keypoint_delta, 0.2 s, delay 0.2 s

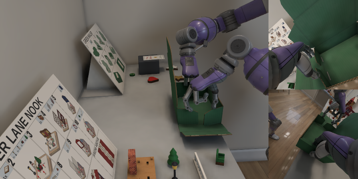R 212 454 1003, -1 99 13, -4 12 -99, 4, tips 16 41 124, 23 61 124, 6 60 122, -10 44 55. L 194 412 767, -1 100 0, 100 1 4, 65, tips 14 -5 124, 24 -88 125, 6 -83 125, -10 -40 66. Base. Camera 1273, -3 40 92, 100 7 0

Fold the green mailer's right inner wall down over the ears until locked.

R499505501502500496502499505t501520492i499497499m499489494r500500500 L500507500466500498537501501t502473498i499515500m500512498r500500497
